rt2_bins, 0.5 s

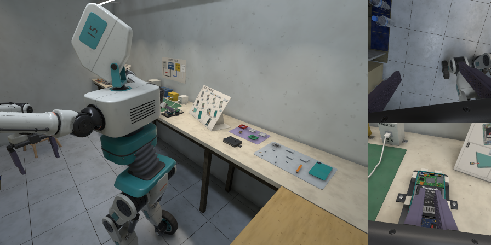R 273 -734 849, -27 -78 -56, -95 32 0, 20. L 287 327 915, 0 0 -100, 0 -100 0, 128. Base. Camera -609 575 1446, 45 -79 -42, -86 -50 2

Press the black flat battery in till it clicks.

0 128 129 120 128 128 128 215 128 128 128 128 128 128 0 128 128 128
